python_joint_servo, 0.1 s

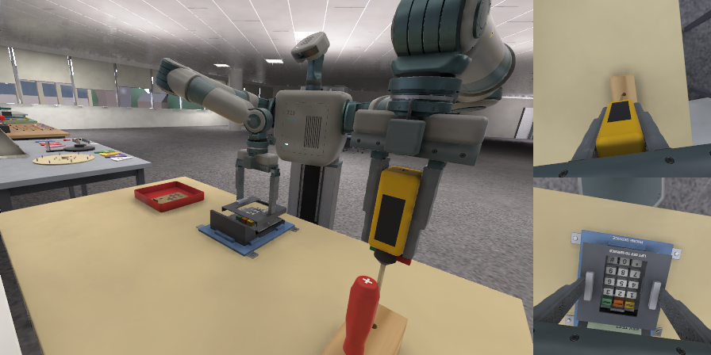R joints 106 17 -110 119 -84 69 -70, 465 -17 81, 0 0 -100, 19 98 0, 125. L joints 105 34 -102 56 102 -95 7, 758 362 214, -1 -1 -100, 24 97 -1, 42. Torso joints 642. Base. Camera 1103 351 376, -85 -44 -27, -47 88 5
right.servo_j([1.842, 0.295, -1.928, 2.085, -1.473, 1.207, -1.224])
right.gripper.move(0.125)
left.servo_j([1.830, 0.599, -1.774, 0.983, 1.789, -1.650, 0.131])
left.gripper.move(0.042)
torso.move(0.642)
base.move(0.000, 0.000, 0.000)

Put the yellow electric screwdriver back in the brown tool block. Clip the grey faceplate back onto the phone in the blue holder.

right.servo_j([1.843, 0.296, -1.928, 2.087, -1.472, 1.207, -1.224])
right.gripper.move(0.115)
left.servo_j([1.821, 0.600, -1.775, 0.982, 1.773, -1.632, 0.119])
left.gripper.move(0.032)
